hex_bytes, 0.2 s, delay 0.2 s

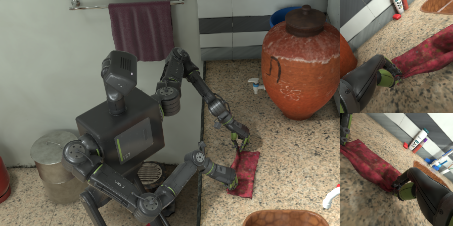R 97 1532 1379, 15 99 4, 98 -14 -14, 0, tips 15 37 125, 25 50 125, 4 51 126, -10 41 58, -21 41 53. L 163 1526 1589, -4 99 -12, -97 -1 25, 0, tips 15 -37 125, 24 -50 126, 5 -48 126, -9 -40 58, -21 -39 53. Camera 2413, -6 63 77, 100 10 0

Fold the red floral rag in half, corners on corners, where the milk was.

7FC7F97FD800800800FEE8008008008008008008008008007FC80E7F0800800800800800800800800800FF48008008008008008008008008008008008007FA7F37F5
